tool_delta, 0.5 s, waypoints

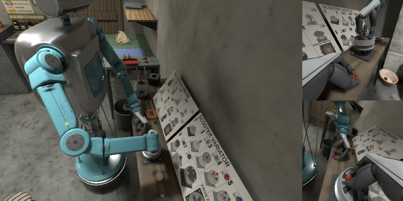R 25 739 482, -15 99 6, 34 0 94, 8, tips 16 30 125, 16 64 126, 6 44 71. L -32 821 613, -21 81 -55, -93 0 36, 5, tips 16 -31 125, 16 -60 126, 6 -44 68. Base. Camera 836, 4 66 75, 100 -6 0

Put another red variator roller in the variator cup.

R505501473501503504501t500500500i499500500m500500503 L503491473508500499495t500494498i501506498m500500500 B500500500
